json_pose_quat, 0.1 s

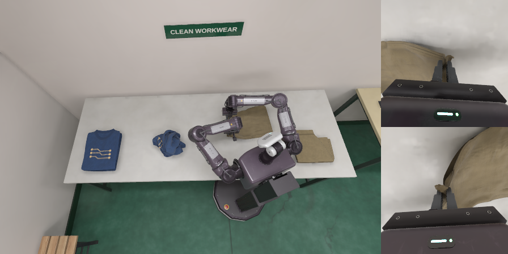R 510 -29 120, -9 3 -100, -34 -94 1, 9. L 383 22 119, 11 -4 -99, 35 94 0, 8. Base. Camera -117 483 1554, 42 -13 -90, -37 -93 -4
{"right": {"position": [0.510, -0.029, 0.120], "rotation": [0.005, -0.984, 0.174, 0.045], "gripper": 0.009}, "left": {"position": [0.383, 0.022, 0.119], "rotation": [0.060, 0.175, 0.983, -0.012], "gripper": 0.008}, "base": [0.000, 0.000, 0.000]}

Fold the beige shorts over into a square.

{"right": {"position": [0.504, -0.044, 0.148], "rotation": [0.004, -0.984, 0.174, 0.045], "gripper": 0.007}, "left": {"position": [0.377, 0.006, 0.148], "rotation": [0.059, 0.175, 0.983, -0.012], "gripper": 0.004}}
